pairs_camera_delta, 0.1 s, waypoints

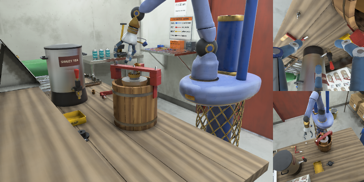R -71 -188 1193, -31 89 32, -64 5 -76, 85, tips 0 -50 147, 44 25 146, -44 26 146. Base. Camera 1266, -2 -95 -31

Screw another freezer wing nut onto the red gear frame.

position x=+1 y=+18 z=+26 rotation rx=+1.4 ry=-0.3 rz=+1.5 grip=+1 thumb thumb_x=+0 thumb_y=+0 thumb_z=+0 index index_x=+0 index_y=+1 index_z=+0 middle middle_x=+0 middle_y=+0 middle_z=+0 | base forward=+0 left=+0 turn_left=+0.0
